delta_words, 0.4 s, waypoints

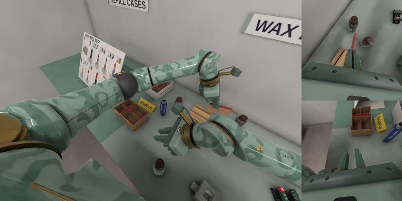R 32 399 209, -60 71 37, 52 -1 86, 20. L 284 392 346, 46 87 -17, -35 1 -94, 2. Base. Camera 1363, 0 73 69, 100 0 0

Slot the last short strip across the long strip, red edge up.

R right 0 L right 5 up 1 near 4 ccw 2 close 2 B500500500
